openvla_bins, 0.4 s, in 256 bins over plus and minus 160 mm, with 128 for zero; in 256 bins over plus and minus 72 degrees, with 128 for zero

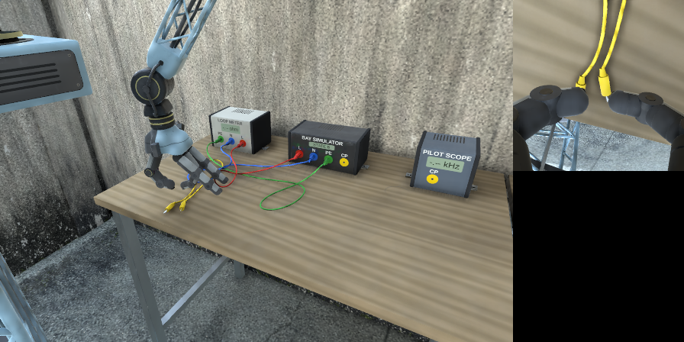R -213 44 875, 10 89 45, 97 1 -24, 18, tips 0 -22 158, 30 123 159, 0 20 160, -30 125 157. Camera 489, -5 -89 -46

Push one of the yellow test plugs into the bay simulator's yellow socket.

125 140 126 129 130 129 30 128 128 128 128 128 128 128 128 128 128 128 128
